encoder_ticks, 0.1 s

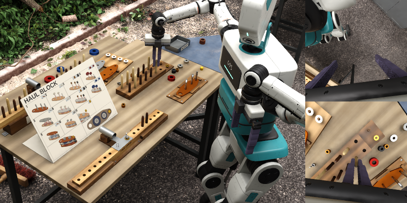R joints 73 100 -84 105 -90 78 105, 310 -543 91, 0 0 -100, -98 17 0, 11. L joints 30 110 13 140 -44 102 -129, 204 312 322, 0 0 -100, 0 100 0, 128. Torso joints 375. Base. Camera 783 1318 1319, -19 -77 -61, -98 21 5
2873,3187,1088,3244,1024,2938,3244,11,2390,3302,2192,3637,1545,3206,584,128,375,0,0,2048

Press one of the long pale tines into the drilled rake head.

2873,3187,1088,3244,1024,2938,3244,0,2390,3302,2192,3637,1545,3206,584,128,375,0,0,2048
